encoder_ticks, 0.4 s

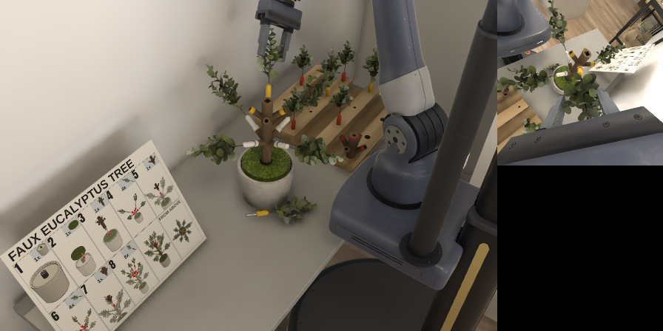R joints 20 34 75 32 101 -5, 462 -26 364, -24 64 -73, 38 75 54, 56. Torso joints 508. Base. Camera -217 965 1173, 43 -56 -71, -80 -60 -1
2280,2432,2901,2410,3198,1992,56,508,0,0,2048

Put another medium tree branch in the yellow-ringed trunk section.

2279,2432,2902,2409,3198,1992,92,508,0,0,2048
